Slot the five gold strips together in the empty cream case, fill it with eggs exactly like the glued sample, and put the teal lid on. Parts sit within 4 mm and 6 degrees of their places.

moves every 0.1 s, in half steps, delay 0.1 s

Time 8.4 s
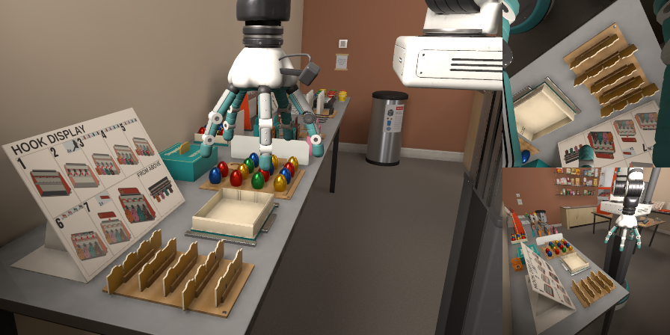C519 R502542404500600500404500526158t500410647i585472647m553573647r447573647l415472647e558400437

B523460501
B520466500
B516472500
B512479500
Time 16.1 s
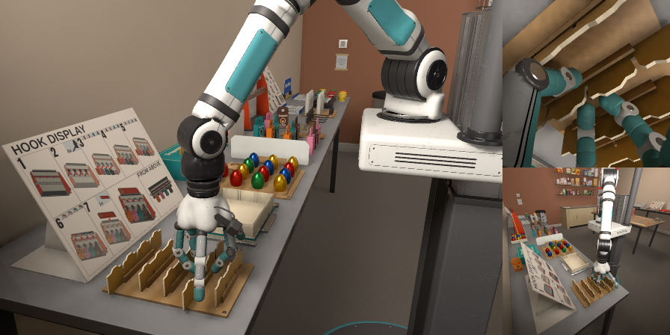C519 R477605418500600499404500529024t500480646i609465631m512516647r488516647l391465631e534465454

Rt500512499m493490495r507490495
Rt500513498m492489494r508489494
Rt500514495m492489492r508489492
Rt500510496m492491494r508491494
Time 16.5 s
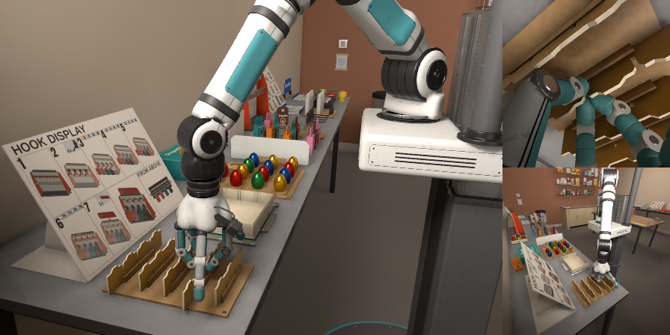C519 R477605418500600499404500529005t500490646i609465631m507508644r493508644l391465631e534465454

Rt500515492m492491494r508491494
Rt500519490m491491493r509491493
Rt500520488
hold
Rt500518488m492489491r509489491
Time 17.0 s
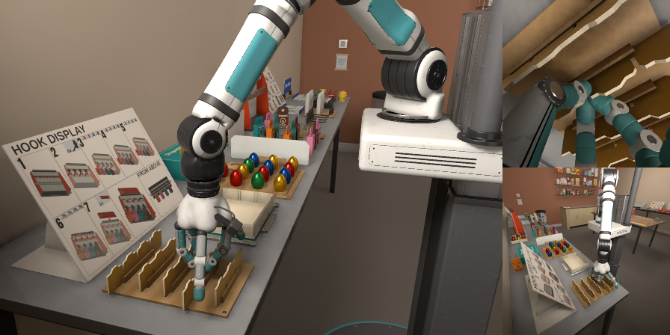C519 R477605418500600499404500529001t500494646i609465631m506507644r494507644l391465631e534465454

Rt500517489
hold
R502496500
R502484500
R502466502
R502446506
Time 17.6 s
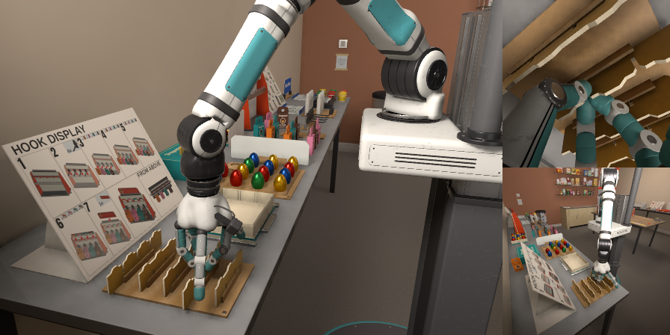C519 R477604418500600499404500529001t500494646i609465631m506507644r494508644l391465631e535465454

R504436516
R507440546
R510452578500500498500
R511470602498500498500
